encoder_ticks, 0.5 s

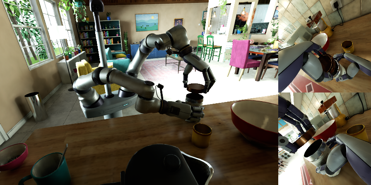R joints -20 68 43 62 33 -10, 696 187 71, -13 94 -32, 99 14 -1, 69, tips 17 7 137, 26 92 138, 5 93 138, -16 92 134. L joints -20 44 52 -43 62 43, 692 186 173, -1 -1 -100, -96 -28 1, 76, tips 16 -8 137, 27 -99 138, 6 -102 138, -16 -94 134. Camera 1046 -317 415, -79 46 -41, 52 85 -5
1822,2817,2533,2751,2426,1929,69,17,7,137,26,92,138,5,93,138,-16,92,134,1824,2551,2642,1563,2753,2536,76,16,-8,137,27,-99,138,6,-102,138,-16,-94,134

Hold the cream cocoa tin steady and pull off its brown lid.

1822,2818,2532,2750,2426,1931,54,20,66,119,23,56,130,5,72,133,-15,84,133,1849,2590,2460,1598,2817,2423,61,21,-66,119,24,-62,132,5,-80,135,-16,-88,134
